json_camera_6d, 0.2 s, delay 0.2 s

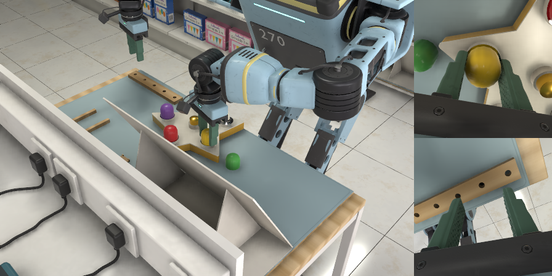R -224 -268 1442, 1 79 62, -52 -52 67, 47. L 3 -4 1200, 0 79 62, -53 -52 67, 37. Base. Camera 809, -1 -78 -62
{"right": {"position": [-0.224, -0.268, 1.442], "rotation": [-0.851, 0.331, -0.407, -0.524, -0.522, 0.673], "gripper": 0.047}, "left": {"position": [0.003, -0.004, 1.200], "rotation": [-0.847, 0.330, -0.417, -0.532, -0.521, 0.668], "gripper": 0.037}, "base": [0.000, 0.000, 0.000]}

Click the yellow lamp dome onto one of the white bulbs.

{"right": {"position": [-0.225, -0.267, 1.441], "rotation": [-0.851, 0.331, -0.407, -0.525, -0.522, 0.673], "gripper": 0.047}, "left": {"position": [0.004, -0.006, 1.198], "rotation": [-0.847, 0.332, -0.415, -0.531, -0.526, 0.664], "gripper": 0.024}, "base": [0.000, 0.000, 0.000]}
